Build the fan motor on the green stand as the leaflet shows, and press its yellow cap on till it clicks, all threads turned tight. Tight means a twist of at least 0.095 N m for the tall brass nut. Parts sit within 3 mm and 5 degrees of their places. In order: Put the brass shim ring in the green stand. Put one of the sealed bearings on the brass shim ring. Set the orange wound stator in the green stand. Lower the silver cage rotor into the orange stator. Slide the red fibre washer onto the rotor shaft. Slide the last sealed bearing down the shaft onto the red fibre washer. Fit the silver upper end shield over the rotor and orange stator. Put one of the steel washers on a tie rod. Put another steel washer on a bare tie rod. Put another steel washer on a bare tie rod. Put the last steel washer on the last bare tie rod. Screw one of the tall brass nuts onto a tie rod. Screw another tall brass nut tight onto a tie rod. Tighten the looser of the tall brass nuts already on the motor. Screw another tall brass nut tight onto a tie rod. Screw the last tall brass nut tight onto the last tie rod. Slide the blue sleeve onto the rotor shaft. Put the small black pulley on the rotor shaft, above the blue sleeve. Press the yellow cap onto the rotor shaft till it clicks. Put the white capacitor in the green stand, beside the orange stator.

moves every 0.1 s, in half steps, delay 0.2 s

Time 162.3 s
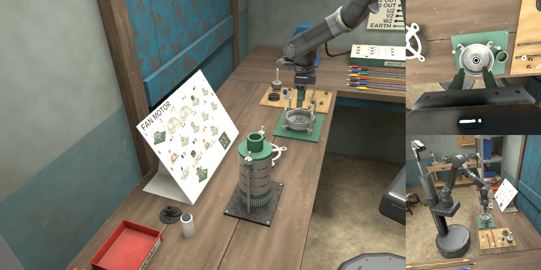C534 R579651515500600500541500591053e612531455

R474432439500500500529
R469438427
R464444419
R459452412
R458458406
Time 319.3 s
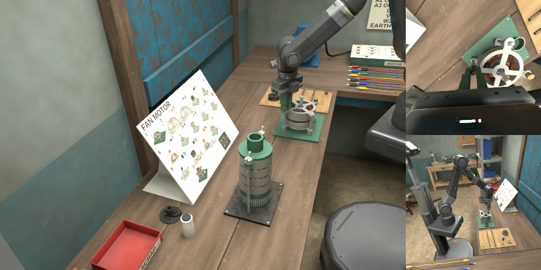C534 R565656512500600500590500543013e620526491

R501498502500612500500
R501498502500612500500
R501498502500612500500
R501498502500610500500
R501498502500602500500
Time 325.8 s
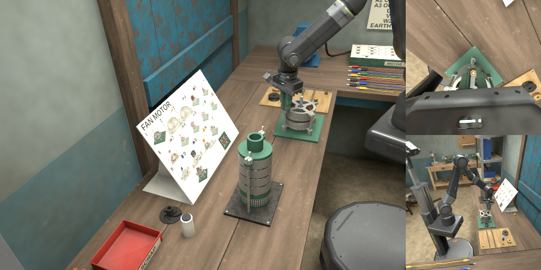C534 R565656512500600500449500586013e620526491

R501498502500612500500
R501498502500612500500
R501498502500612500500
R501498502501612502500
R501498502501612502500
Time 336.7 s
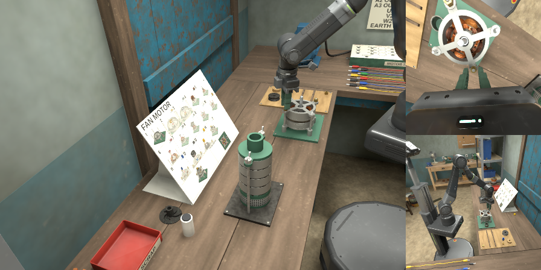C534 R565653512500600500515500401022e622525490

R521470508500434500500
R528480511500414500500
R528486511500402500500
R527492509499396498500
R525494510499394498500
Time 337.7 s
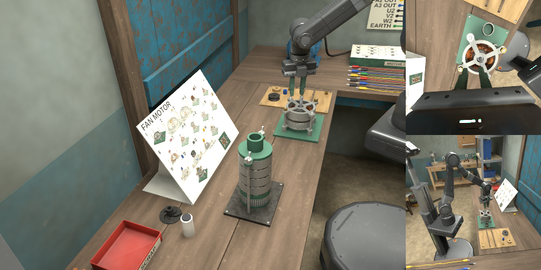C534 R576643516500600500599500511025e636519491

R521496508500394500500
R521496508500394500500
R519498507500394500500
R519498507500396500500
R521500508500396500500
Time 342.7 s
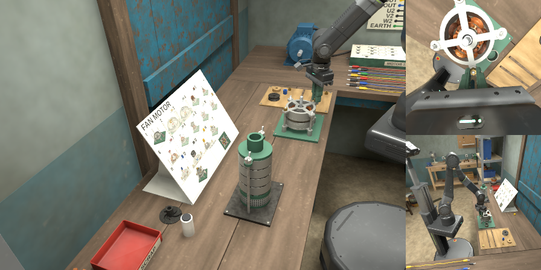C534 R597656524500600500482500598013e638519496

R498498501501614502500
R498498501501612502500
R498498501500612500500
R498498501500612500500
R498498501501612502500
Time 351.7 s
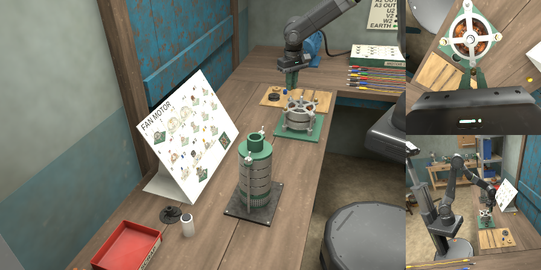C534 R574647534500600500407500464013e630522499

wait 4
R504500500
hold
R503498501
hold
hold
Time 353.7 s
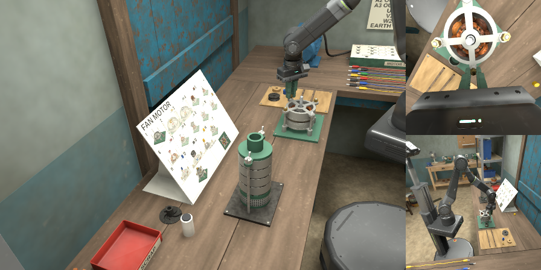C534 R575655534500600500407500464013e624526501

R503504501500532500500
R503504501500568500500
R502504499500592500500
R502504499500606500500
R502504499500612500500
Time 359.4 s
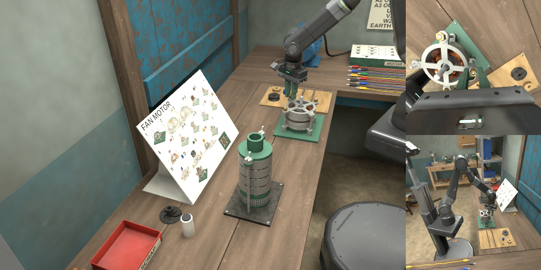C534 R575656534500600500438500579021e624526502

R502498499500388500500
R502500499500394500500
R503500501501402502500
R503498501501428502500
R503498501500466500500
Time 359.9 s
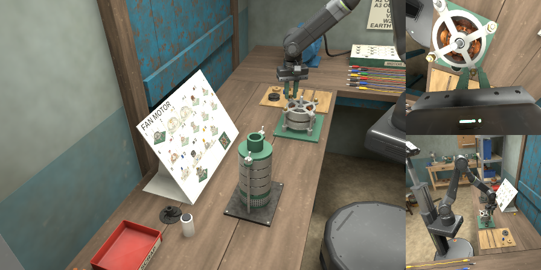C534 R575656534500600500401500488021e624526502

hold
hold
R502498499500500500479
hold
hold
hold
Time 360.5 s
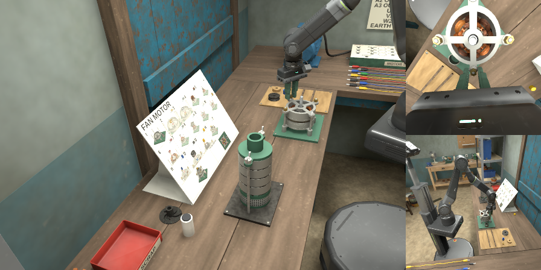C534 R575656534500600500410500457021e624526502

hold
hold
R502500499500520500500
R502500499500556500500
R502500499500586500500
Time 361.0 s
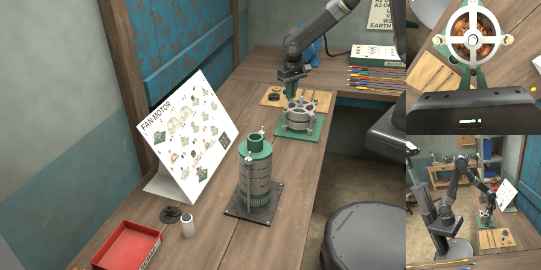C534 R575656534500600500410500457013e624526502

R502498499500602500500
R502498499500608500500
R502498499500612500500
R500498500500612500500
R500498500500612500500
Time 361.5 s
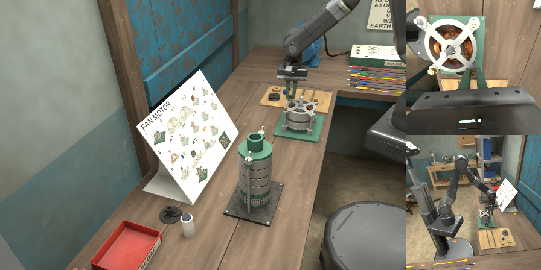C534 R575656534500600500409500541013e624526502

R500498500500612500500
R500498500500612500500
R500498500500612500500
R500498500500612500500
R500498500500612500500
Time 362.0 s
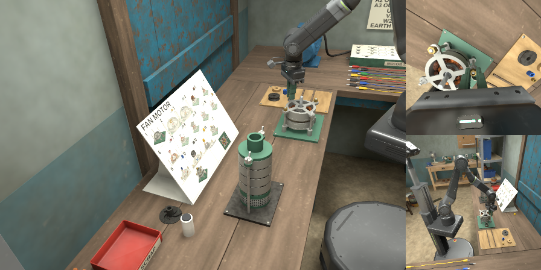C534 R575656534500600500489500599013e624526502

R500498500500612500500
R500498500500612500500
R501498502500612500500
R501498502500612500500
R501498502500612500500
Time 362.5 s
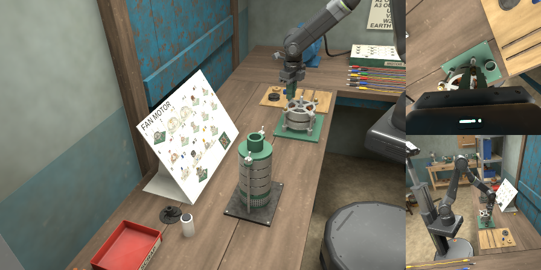C534 R575656534500600500580500560013e624526502

R501498502500612500500
R501498502500612500500
R501498502500612500500
R501498502500612500500
R503498501500612500500
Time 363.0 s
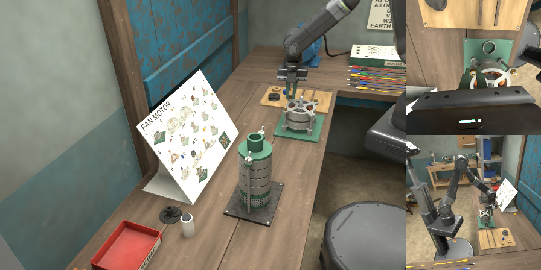C534 R575656534500600500592500461013e624526502

R503498501500612500500
R503498501500606500500
R503498501500598500500
R503498501500572500500
R503498501500534500500
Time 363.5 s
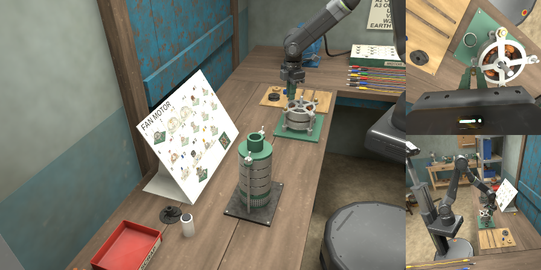C534 R575656534500600500525500403013e624526502

hold
hold
R503498501500500500510
R503498501500500500508
hold
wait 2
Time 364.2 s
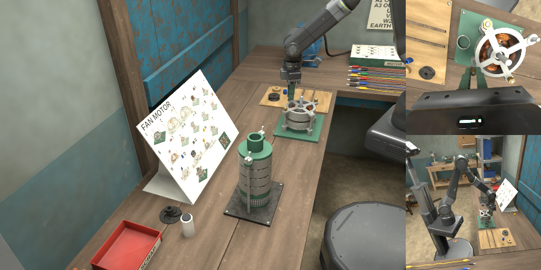C534 R575656534500600500492500400013e624526502

R502498499
R502498499500494500500
R502498499500464500500
R502498499500428500500
R502498499500404500500
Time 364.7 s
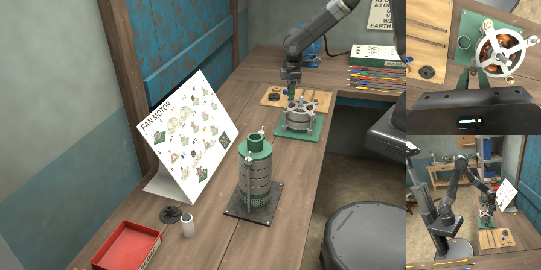C534 R575656534500600500497500400021e624526502

R502498499500394500500
R503500501500390500500
R503500501500388500500
R502500499500388500500
R502498499500388500500
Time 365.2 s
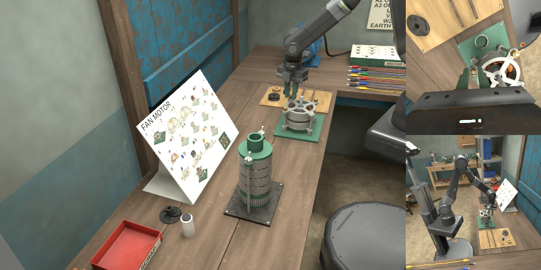C534 R575656534500600500578500437021e624526502

R502498499500388500500
R503498501500388500500
R503498501500388500500
R503498501500388500500
R502500499500388500500
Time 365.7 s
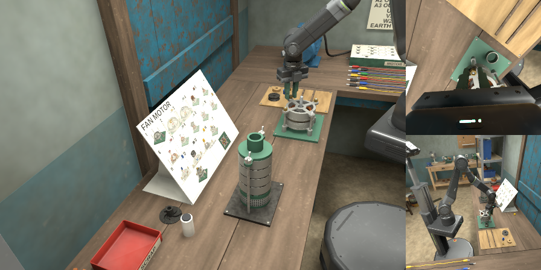C534 R575656534500600500594500535021e624526501

R500500500500388500500
R500500500500388500500
R503498501500388500500
R503498501500388500500
R502498499500388500500
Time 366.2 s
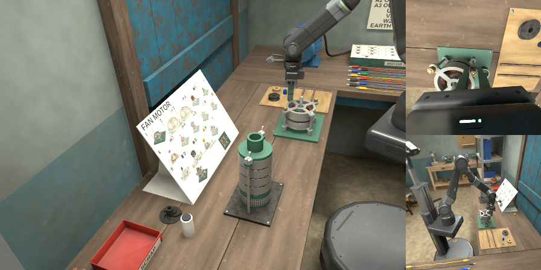C534 R575656534500600500517500599021e624526502

R502498499500388500500
R502498499500388500500
R502500499500388500500
R502500499500388500500
R503498501500388500500
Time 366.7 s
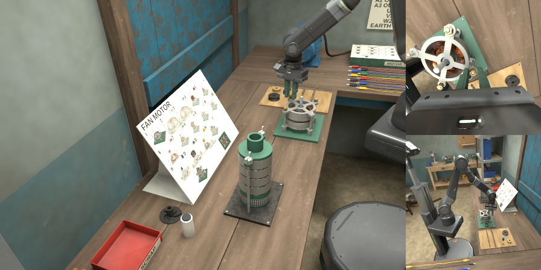C534 R575656534500600500424500564021e624526502

R503498501500390500500
R502498499501398502500
R502500499498412501500
R503498501500446500500
hold
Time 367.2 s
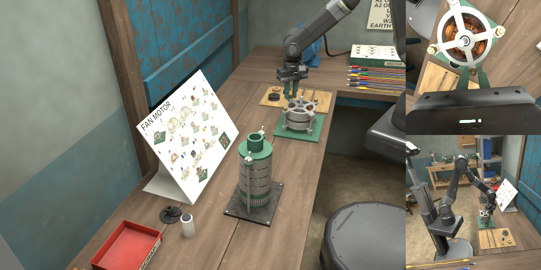C534 R575656534500600500402500480021e624526501

R502498499
R502500499500500500479
hold
hold
hold
hold
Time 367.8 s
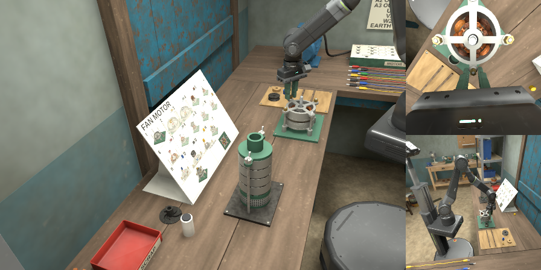C534 R575656534500600500410500457021e623526502

hold
R502498499498506501500
R502498499500538500500
R502498499500572500500
R502498499500596500500
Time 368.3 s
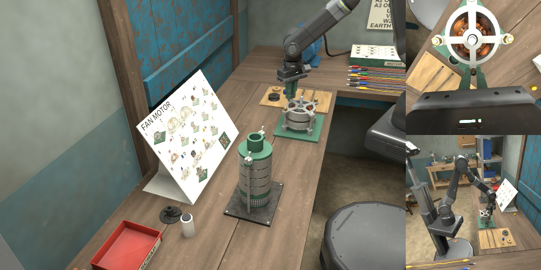C534 R575656534500600500409500458013e624526502

R502498499500608500500
R502498499501610502500
R502498499500610500500
R502498499500612500500
R500498500500612500500
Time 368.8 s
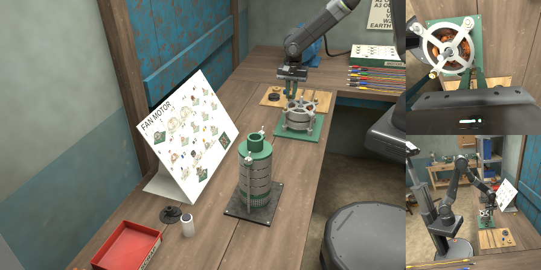C534 R575656534500600500414500550013e624526502

R500498500500612500500
R500498500501612502500
R500498500501612502500
R500498500500612500500
R500498500500612500500
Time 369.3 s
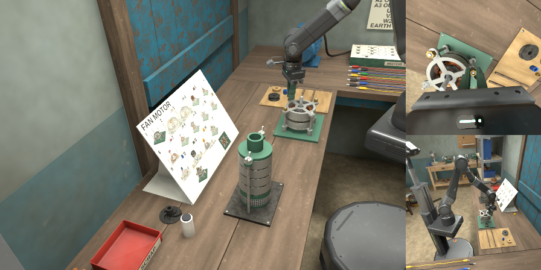C534 R575656534500600500499500600013e624526502

R500498500500612500500
R500498500500612500500
R501498502500612500500
R501496502500612500500
R501496502500612500500
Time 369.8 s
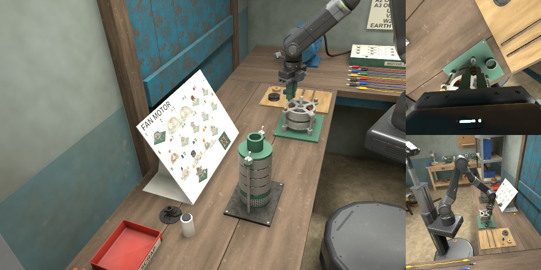C534 R575656534500600500586500551013e623526502

R501496502500612500500
R501496502502612499500
R501496502502612499500
R501496502500612500500
R503496501500612500500
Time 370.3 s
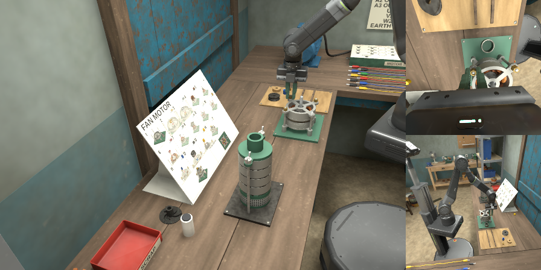C534 R575656534500600500588500452013e623526502

R503496501500610500500
R503496501500604500500
R503496501500590500500
R503496501500554500500
hold
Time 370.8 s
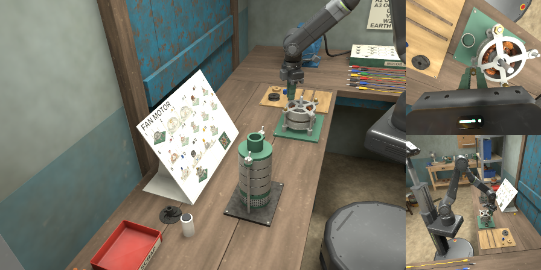C534 R575656534500600500516500401013e623526502

hold
hold
R503496501500500500510
R503496501500500500508
hold
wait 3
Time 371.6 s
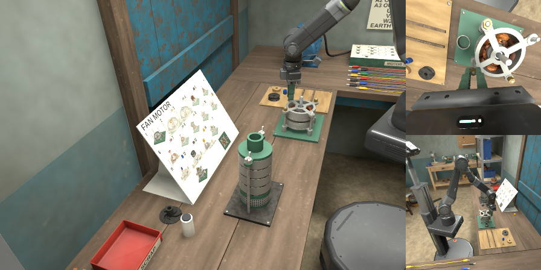C534 R575656534500600500492500400013e623526502

R502500499500480500500
R502500499500444500500
R502498499500414500500
R502498499500398500500
R502498499500392500500
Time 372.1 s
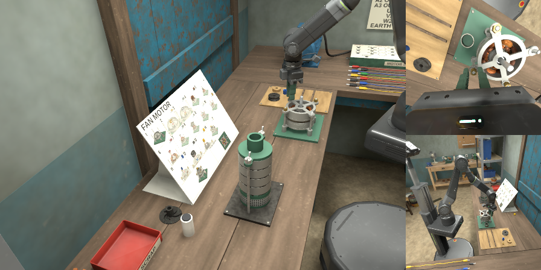C534 R575656534500600500511500401021e624526502

R503500501500388500500
R503500501500388500500
R503498501500388500500
R502498499500388500500
R502498499500388500500
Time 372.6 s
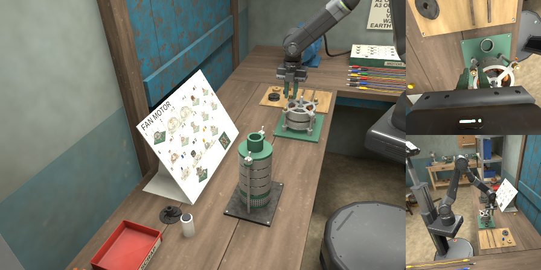C534 R575656534500600500593500464021e623526502

R502500499500388500500
R502498499500388500500
R503498501500388500500
R503498501500388500500
R502500499500388500500
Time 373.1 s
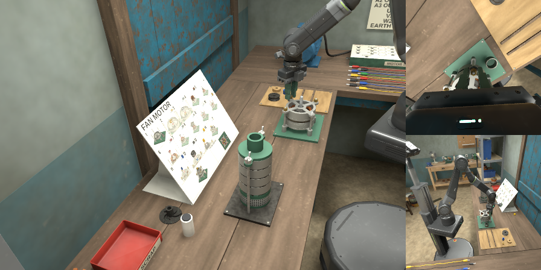C534 R575656534500600500578500563021e624526501

R502500499500388500500
R502498499500388500500
R503498501500390500500
R503498501500390500500
R502500499500388500500
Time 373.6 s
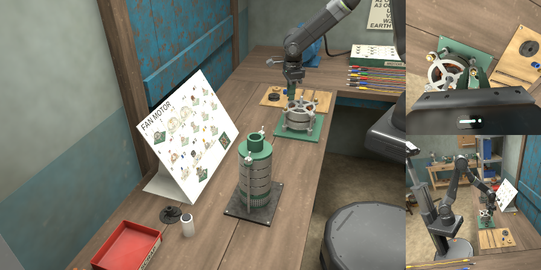C534 R575656534500600500486500599021e624526501

R502500499500388500500
R502498499500388500500
R503498501500388500500
R503498501500388500500
R502498499500392500500
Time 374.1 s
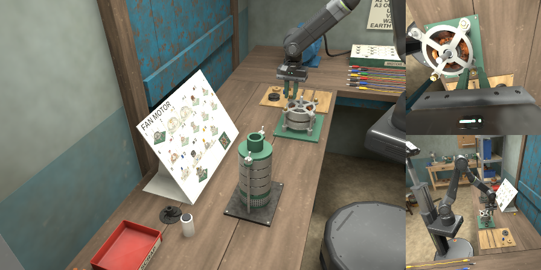C534 R575656534500600500408500538021e624526502

R502498499500402500500
R502500499500428500500
R503500501500466500500
hold
hold
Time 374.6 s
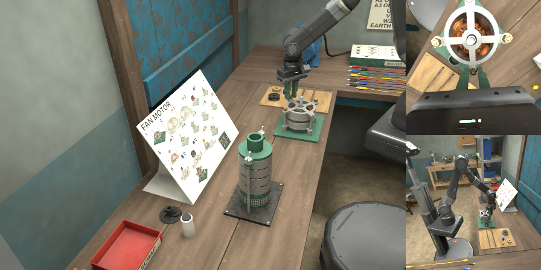C534 R575656534500600500408500461021e624526502

R502498499500500500479
hold
hold
hold
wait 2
R502498499501520502500
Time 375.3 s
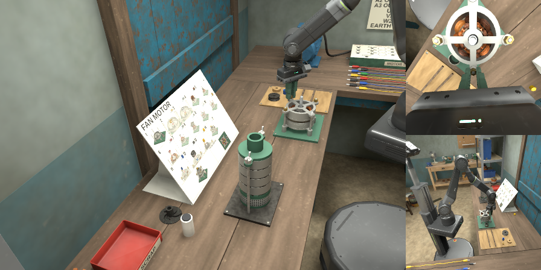C534 R575656534501600500410501457013e623526502

R502498499501556502500
R502498499500586500500
R502498499498602501500
R502498499500608500500
R502498499500612500500
